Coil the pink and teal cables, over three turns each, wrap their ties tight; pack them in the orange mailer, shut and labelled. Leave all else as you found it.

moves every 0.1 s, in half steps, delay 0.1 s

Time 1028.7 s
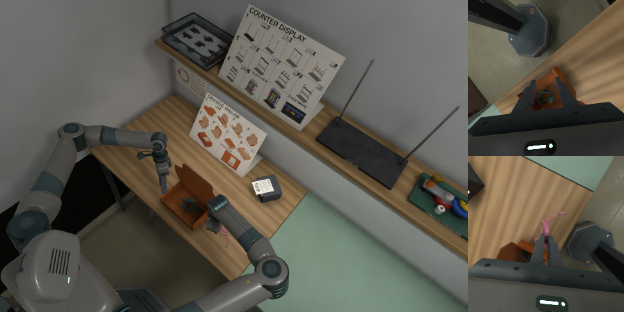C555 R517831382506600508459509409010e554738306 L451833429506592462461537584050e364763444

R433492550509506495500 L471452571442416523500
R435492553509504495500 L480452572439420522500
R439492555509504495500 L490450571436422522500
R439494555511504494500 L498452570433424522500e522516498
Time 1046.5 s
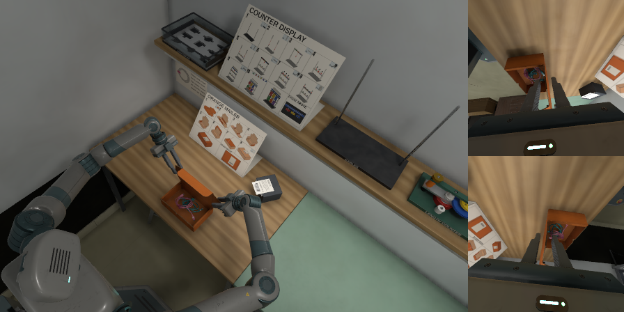C555 R515835414451579538436498423030e553773303 L467835455546579459564503577029e369798432

hold
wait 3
L497498500
R499498498
L497498500
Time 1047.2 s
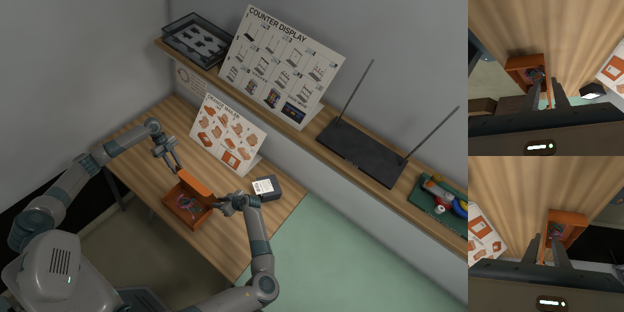C555 R515835415451579538436498423030e553773304 L467835455546579459564503577029e369799432

hold
R498498497
hold
R499498496500500500494 L499498498502500499496
R501498494502500499500 L499496496
R502498493502500499494 L501498494502498499496
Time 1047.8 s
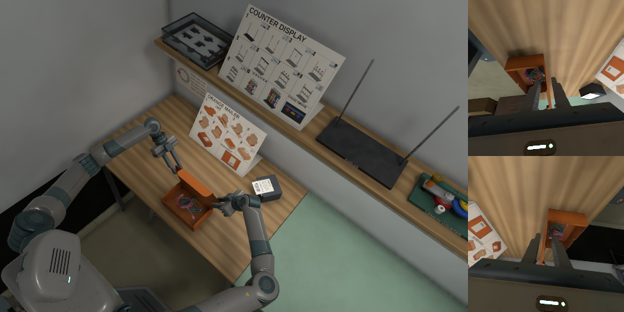C555 R515835415451579538436498423024e553773304 L467835455546579459564502577025e369799432

L502498493
R501498494502500499494 L501498494502500499496
hold
R499498498500500500496 L500496497500500500496
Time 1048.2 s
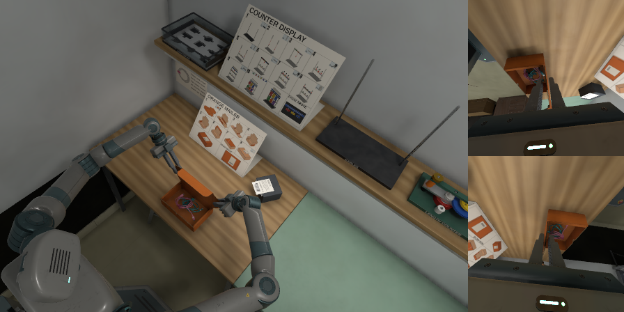C555 R515835414452579539436499423012e553773303 L467835454547579460564502577017e368799432

L500498497500500500500
R499498498500500500497 L500498497500500500496
hold
L500498497500500500497
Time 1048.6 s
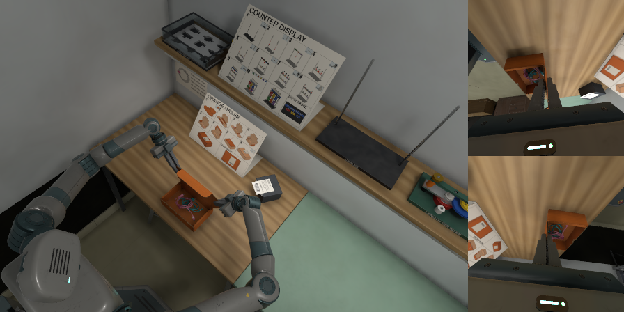C555 R515835414452579539436499423002e553773303 L467835454547579460564501577009e368799432

hold
L499496498500500500497
hold
R499498498500504500500e500494503 L498498497500496500500
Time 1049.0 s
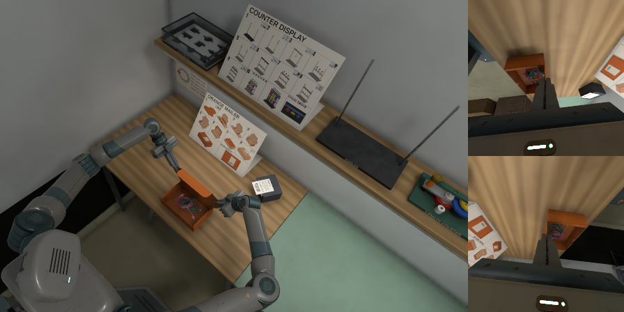C555 R515835414452579539436499423002e553773303 L467835454547579460564501577002e368799432

R496498495500524497500e512478486 L497498492502476499505
R493500491500546497500 L494500489502454499500
R490500487500560497500 L493500485502440499500e422530477
R486502485500564500500 L492500483500434500500
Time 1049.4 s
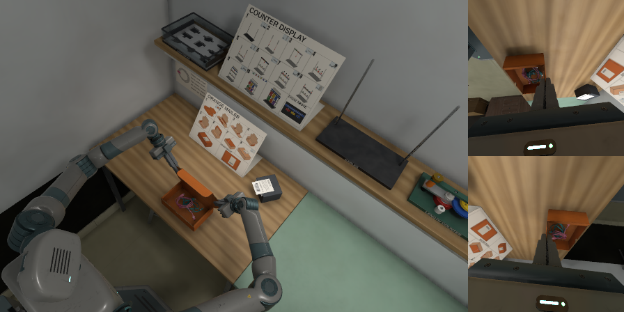C555 R515835414457579544428500431002e555770300 L467835454551579466555501584002e363801431

R486502488500564500500e507506477 L495500484500434500500
R485502491498566501500e495544486 L496500485498434501500
R485502494497572500500e483568501 L499500486498430501500
R486502495497576500500e474564522 L499500483498426501500
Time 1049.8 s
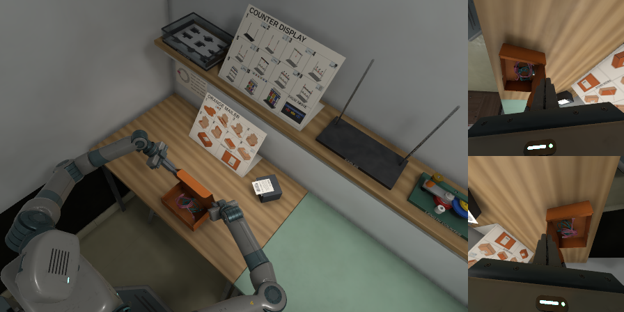C555 R513835412477578558407500463002e557770294 L466835451561579489518500598002e350806426

R484504499497582500500 L501500482498420501500
R484504502498588501500 L504500482498414501500e539556465
R484502505500592500500 L506500482498410501500
R485502507500592500500 L509500483498410501500
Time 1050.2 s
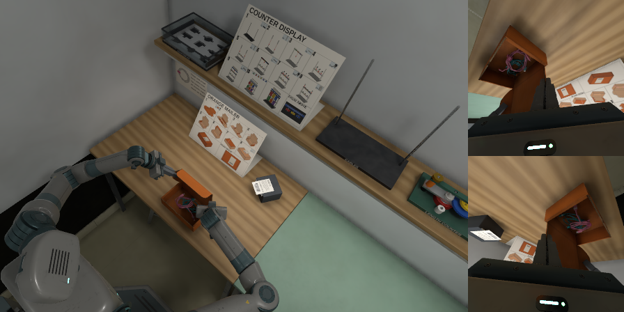C555 R510835412506579562401500510002e552781299 L466835449559579518471500596002e349813421

R485502507498588501500 L512500486500414500500
R488502507498578501500e421532600 L510500487499424498500
R491502502497552500500 L507498489499448498500
hold
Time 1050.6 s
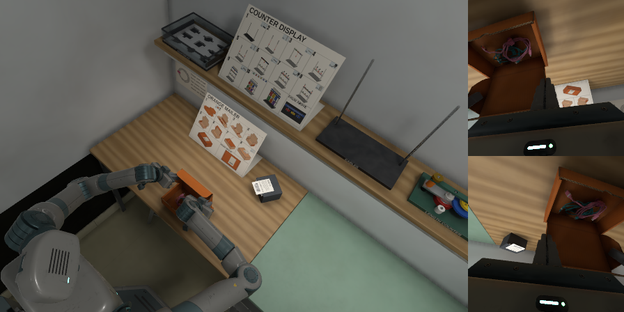C555 R507835413536578551419499559002e539789316 L468835446542579545427499568002e365823414

hold
hold
hold
hold
hold
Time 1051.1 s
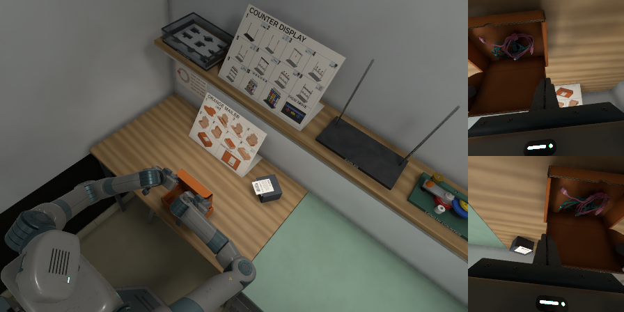C555 R507835413542578546426499567002e536790320 L468835446537579549420500560002e370825413

L502500499
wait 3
R497506492505502494500 L497504492506500495500
R492508486513502487500 L492508486516500488500
R487512480519500482500 L486510483522500483500
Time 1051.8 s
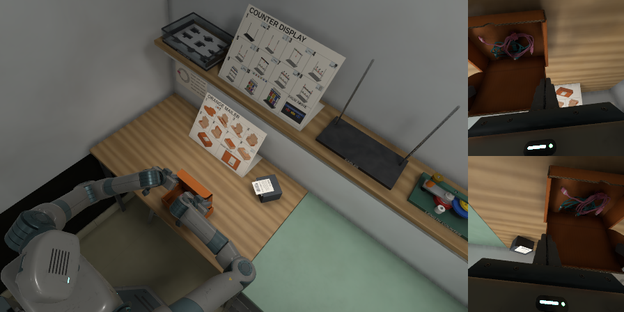C555 R507835413543576548426499568002e536790320 L468835446538577551420500560002e370825412

R486512478521500481500 L484510479522500483500
R487514480521500481500 L485512481521500481500
R488516481519502482500 L486514483521500481500
R488516481522500483500 L486514483522500483500
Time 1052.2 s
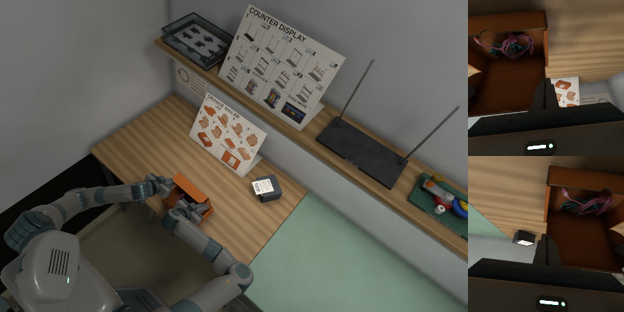C555 R504837410552563558426499567002e535795318 L466837443547564561420501560002e359830406

R488518481521500484500e487528490 L486516483521500484500
R489518483521500484500e487526493 L488516484521498484500
R491520485521502484500 L488518484521500484500
R491522485521502484500 L489518486522500483500
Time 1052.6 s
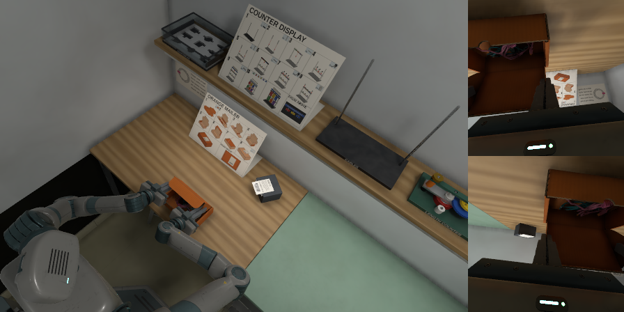C555 R502839408558547566426498567002e533801316 L463839440553548569420502560002e349835398

R491522485521500484500 L489520486522500483500e456516453
R492522486519500485500 L490518487521500484500
R493522488517500486500 L493518488519500485500
R494522489516502488500 L494518489517500486500
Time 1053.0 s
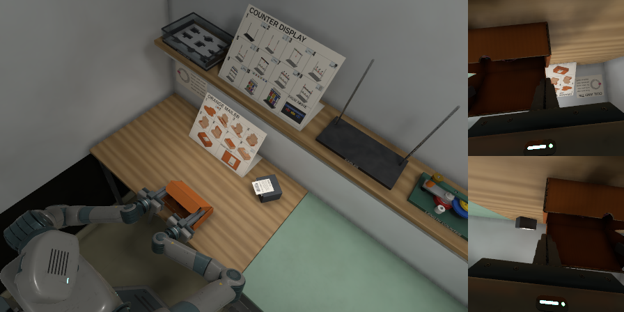C555 R500842405563530572425497566002e530806314 L462842438558532575421503561002e340838389

R494524489516502488500e482524496 L494518489517498486500
R496526488519500485500 L494522489521498484500
R496530488522500483500e471544482 L494526489524500479500
R496532488525500483500e464558470 L494528489525500480500
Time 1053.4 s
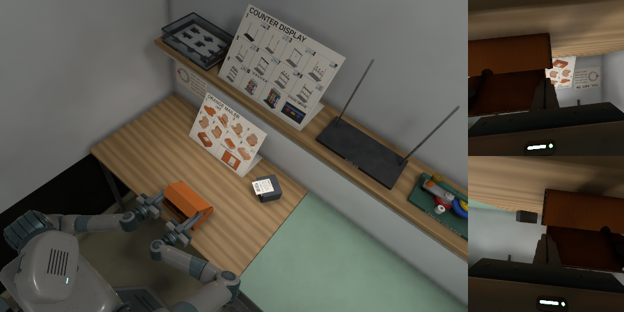C555 R499845404565514575425497566002e526811313 L460846437561515578421504561002e336842379

R495530491522500486500e463560465 L495526491522500483500
R497522492513500490500e475542474 L498518494513500490500
hold
L502504499
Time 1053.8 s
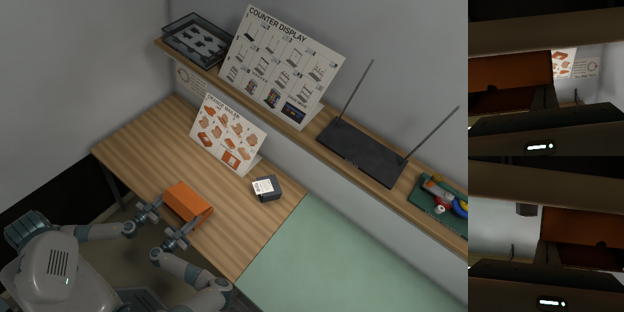C555 R498849403566496575425496566002e520820309 L459849435562498579421505562002e334845368

hold
hold
R500498497500500500500
hold
hold
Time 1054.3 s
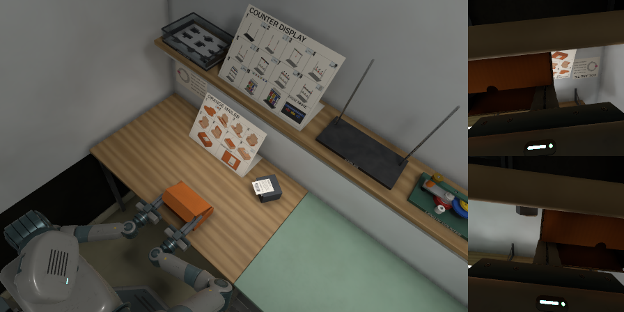C555 R498849403566496575425496566002e520821308 L459850435562498579422505562002e334846368

hold
R500498500501500502509 L500500497
hold
hold
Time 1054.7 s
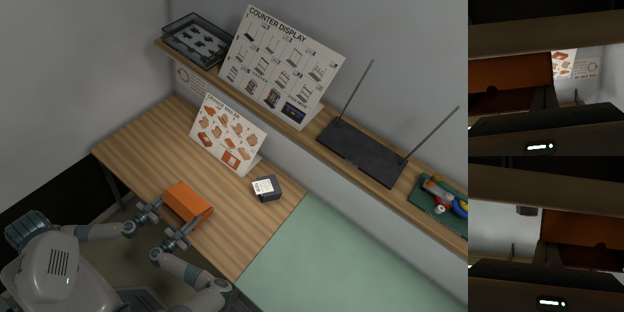C555 R498849403566496575425496566011e519821308 L460850435562498579422505562002e334846368

R500498497
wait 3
R495500491498500501500
R488504481497500502500e496514482
R473504465495500504500e487532464
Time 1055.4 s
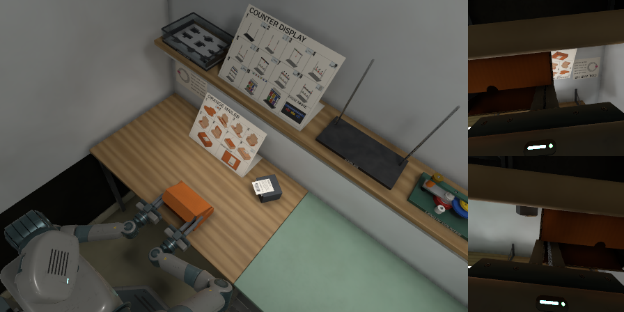C555 R498849403566497575425496566011e519821308 L460850435562498579422505562002e334846368

R460502452e476550443
R453500443e466560430
R450498440e458564424
R470494442e470554422
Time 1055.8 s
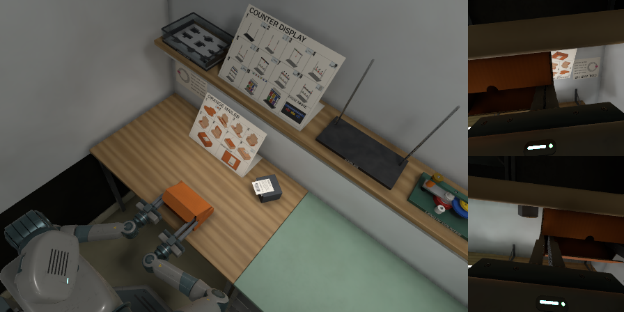C555 R491850395566500575425496566011e516828300 L460850435562498579422504562002e334846368

R498490446e496530430
R523478452e516512436
R529464459502500499510e522504440
R531456468477498500500
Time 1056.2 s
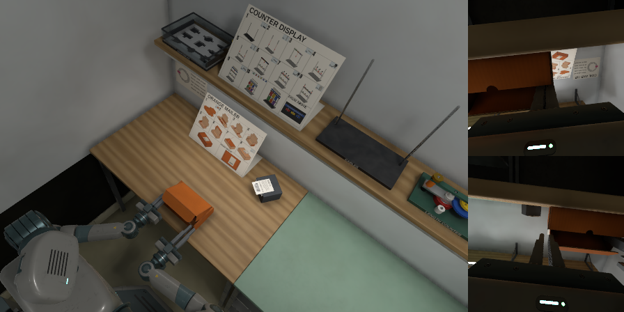C555 R491848386566499575425496566016e513835288 L460850435562498579422505562002e335846368

R529452475443496501510
R527452489417490504500
R524452499407486507511e525474532
R525454513407482511500e496490544
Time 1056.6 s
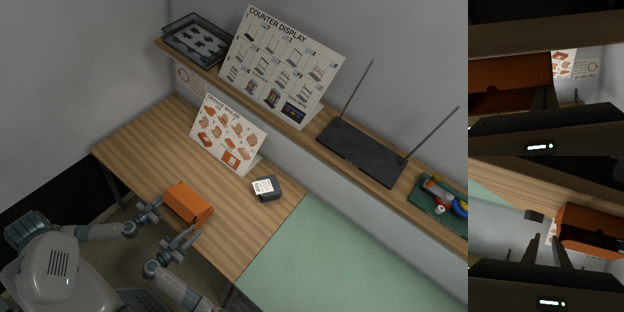C555 R496840383563526573423516562042e520832283 L460850435562498579421504562002e334846368

R526458523412478518510e470500562
R524464534420476524500e479482587
R524468544426474532511e496458605
R523474553435472538500e517434603
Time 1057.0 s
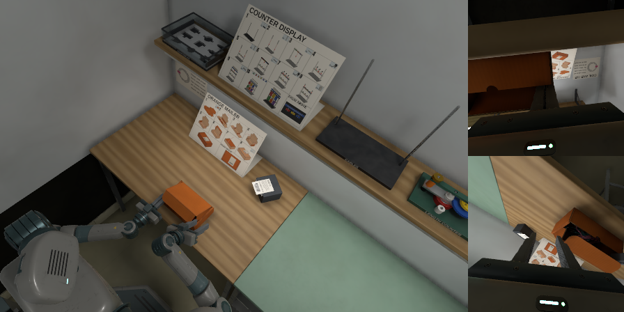C555 R501833387550566556413532538063e519830293 L460850435562498579421504562002e335846368

R521480560444470546510e546408591
R516488563457470552500e567392567
R513494569466472557510e575386548
R508502569477472561500e571396526
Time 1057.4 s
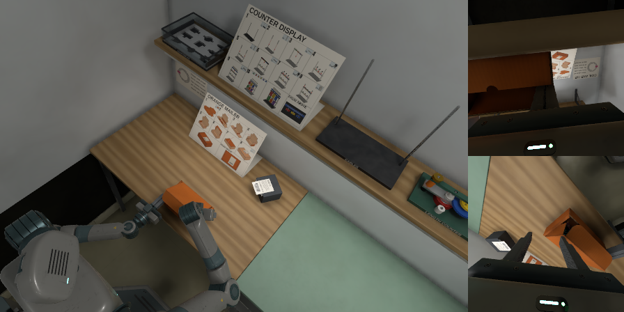C555 R505831398520591536402516513083e525816309 L460850435562498579422505562002e334846368

R507510571488474565500e548428513
R503518569502474567500e521472501
R498526565513478569500
R491534557526480569500
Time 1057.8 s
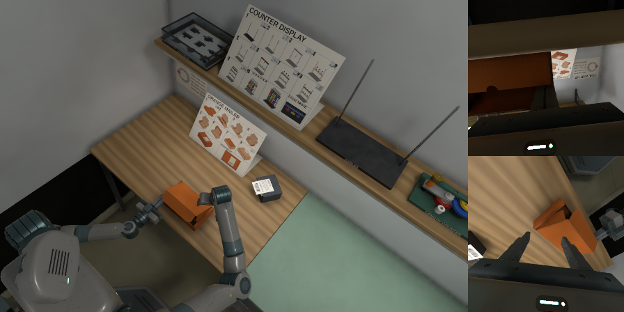C555 R506832411478593530402478496083e534802313 L460850435562498579422505562002e334846368

R487542551533484568500
R479550542531490552500
R470558533521496530500
R466558524
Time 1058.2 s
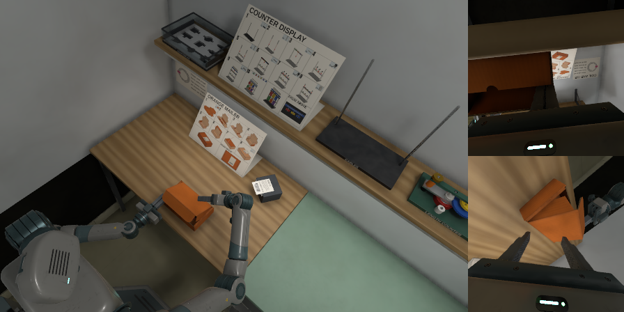C555 R504839420444573539418447481083e530809311 L460850435562498579421504562002e334846368

R466552519
R475540514
R483528511
R489516506
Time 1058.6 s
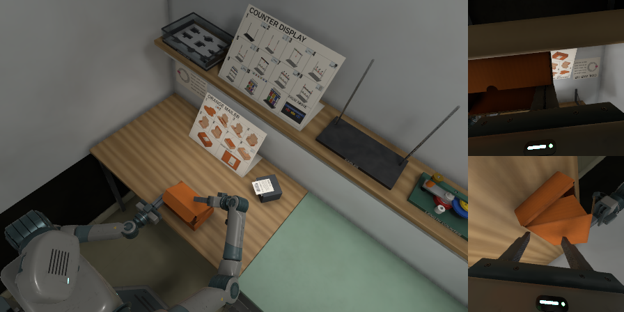C555 R499848423442570541419445480083e524814312 L460850435562498579422504562002e334846368

hold
hold
hold
R499502498500498500494
R497504500
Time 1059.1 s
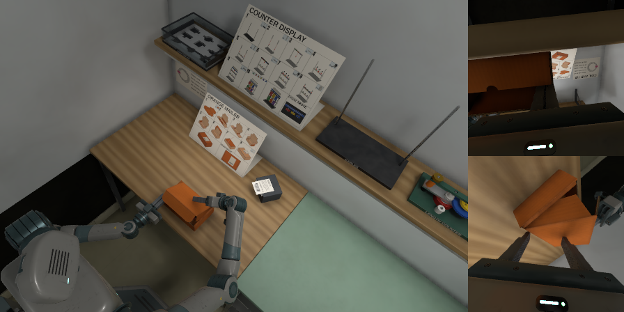C555 R498849424442571541419445480083e523815313 L460850435562498579421504562002e334846368

R496504501500498500496
hold
R498502497
L500500500498500501511
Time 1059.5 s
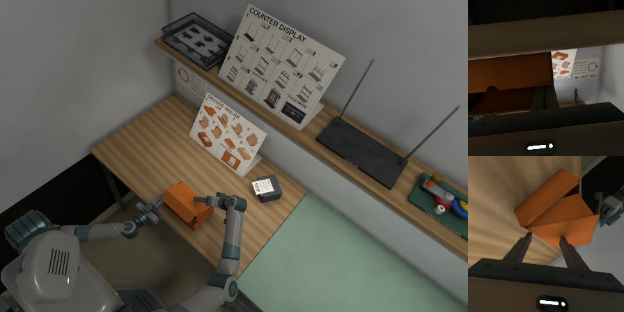C555 R498850424442570541419445479074e523815314 L460850435562498579422505562002e334846368

L500498500
L498496501
hold
L498494497
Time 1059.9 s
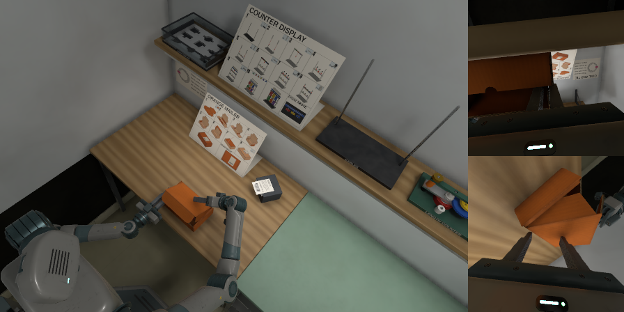C555 R497850424442570541419445479074e523815313 L460850436562499578422505562013e334846369

L491496489
L484498477
L472498461
L461498447
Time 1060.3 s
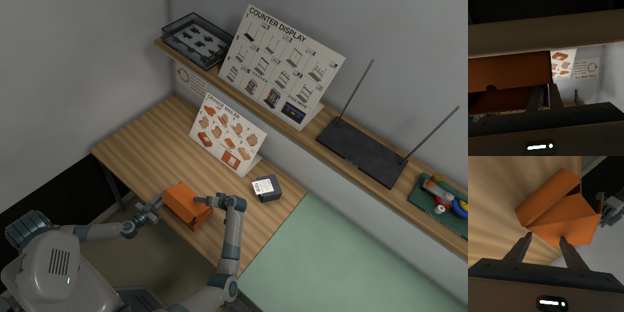C555 R497850424442570541419445479074e523815313 L458850434562499579422505562013e333845368

L453500440
L452498441e454488467
L451494467
L452490497501504502500
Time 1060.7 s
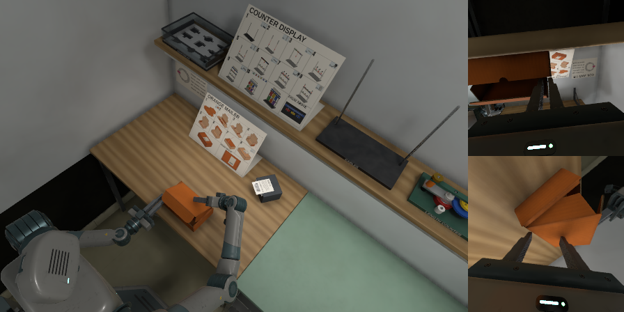C555 R497850424442570541419445479074e523815313 L451850425562500578422505562013e325844361

L456486519495522509500e422448540
L466482524486544518496e397416580
L478472517481556528500e398388623
L490466510479556532497e418368655
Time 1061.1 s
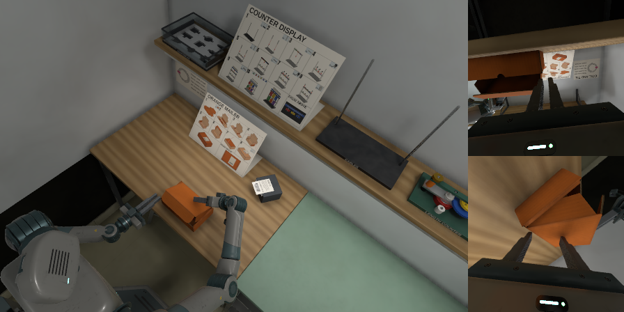C555 R498850424442570541419445479074e523814314 L444848426570505571428503570011e313836367

L500464503481550535497e447352676
L502466503483542536500e474344675
L500468503482536539497e493346657
L497470502482528542500e508362631
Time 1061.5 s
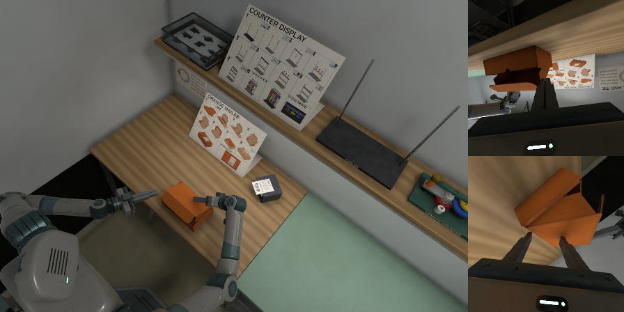C555 R497850424442571541419445479074e523815313 L443842428585527545453500588001e302813394

L496472498482522542500e520386604
L497474492482518542500e531408585
L503476488482512542500e548436574
L514476476479498544500
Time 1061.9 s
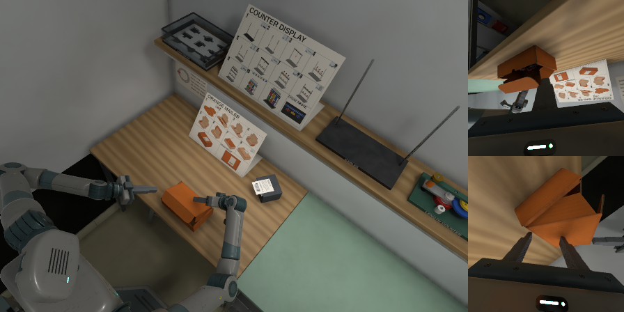C555 R497850424442571541419445479074e523814313 L443838429581551530466499594000e304792414

L527478463477488548500
L539480449475480552500
L549486439476476557500
L558492432478470550500
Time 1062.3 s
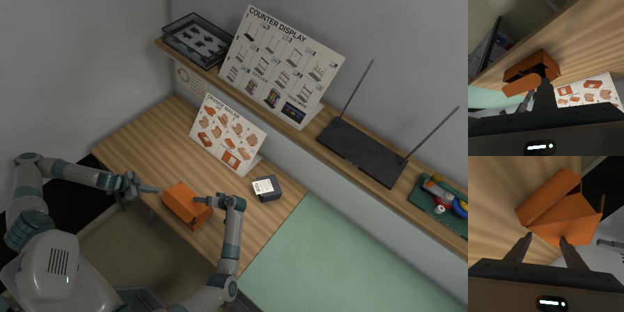C555 R497850424442571541419445479074e523814313 L446834424563574524462502592000e321792425

L568502424483464536500
L574514419487458523500e710556496
L577526417491458515500e688534491
L573532428493466511500e653504495
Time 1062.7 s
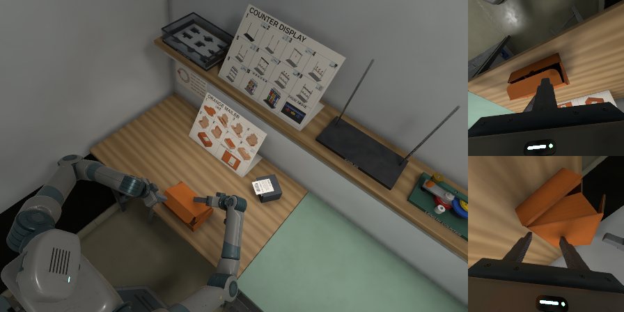C555 R498850424442571541419445479074e523814313 L457834413538589525444501583000e359802430

L561532455e604488500
L543526477e557490499
L522514493500498500500e523496500
L509504495
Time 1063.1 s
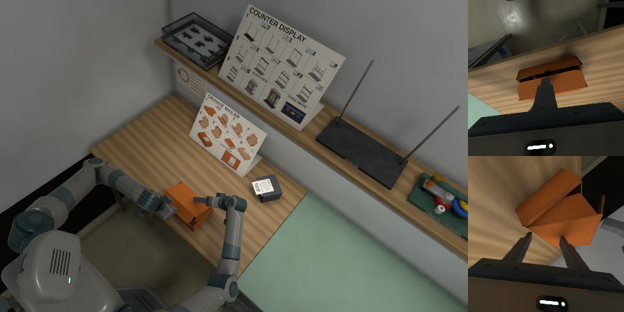C555 R498850424442570541419445479074e523815313 L468840403529592527432500574000e380802429

hold
hold
hold
L514502492
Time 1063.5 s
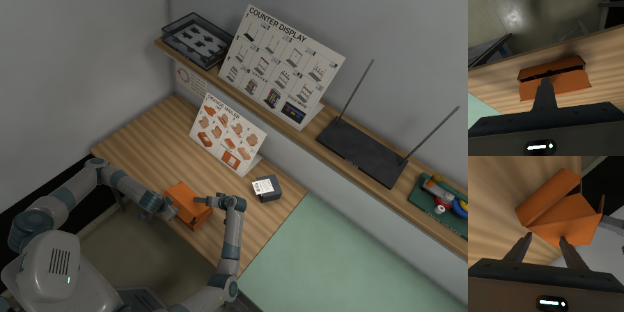C555 R497850424442571541419445479074e523815313 L469841403530592527432500574000e382802429

L527508486
L527510486
L519510492
L510508500
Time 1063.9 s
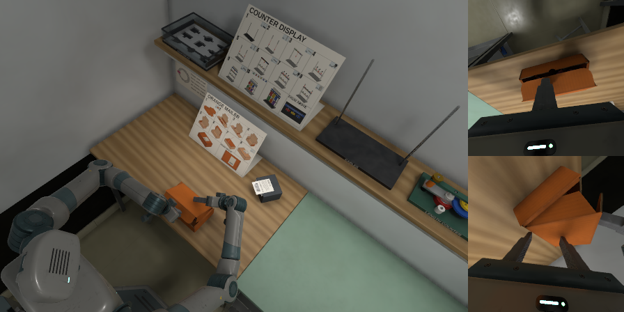C555 R497850424442571541419445479074e523815313 L473842401530592527432500574000e385803428

L507508502
L506508505
L506510505
R499500498502498499500 L506512505
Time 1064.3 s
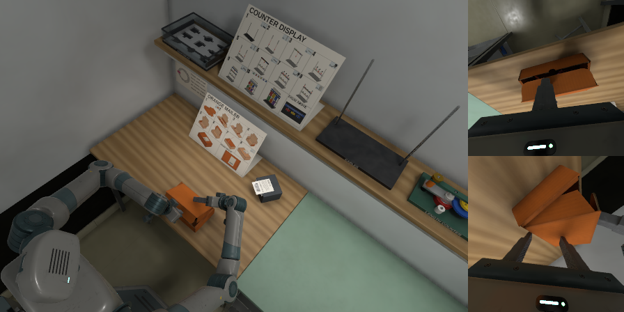C555 R497850424442571541419445479074e523815313 L474844402530592527432500574000e385804427

L506512505
R498500497503498498500 L506512505
R498502497503498498500 L505510506
hold
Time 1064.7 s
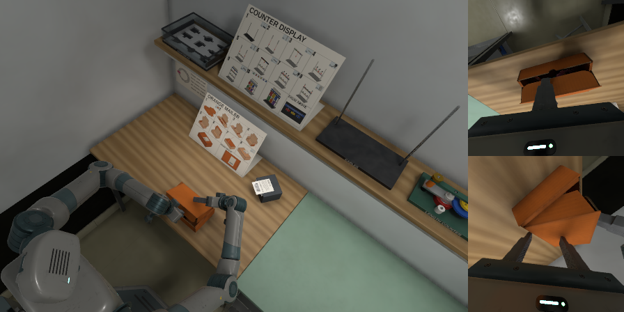C555 R497850424442570541419446478074e523815313 L475846403530592527432500574000e385805427

hold
hold
hold
R496504495500496497500 L500504500
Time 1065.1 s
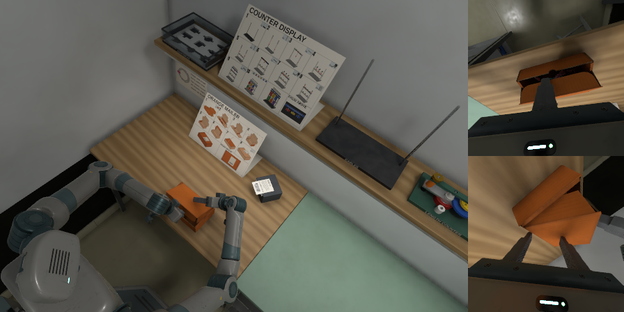C555 R497850424442570541419447477074e523815313 L476847403530592527432500574000e385805427

R496506495503494498500 L499508498
R495506496505492496500 L499514498
R495508496505494496500 L498514497
R495508496504494495500 L498514497
